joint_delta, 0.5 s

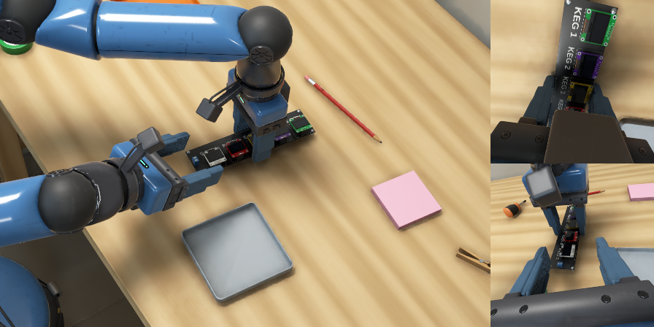R joints -39 15 73 44 -31 131, 522 242 928, 43 81 -40, 88 -47 0, 64. L joints 15 25 71 0 -96 33, 571 349 870, 1 0 -100, 75 -66 1, 49. Torso joints 744. Camera 761 -370 1844, -15 56 -81, 93 35 7

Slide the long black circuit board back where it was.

L534516472502509208491
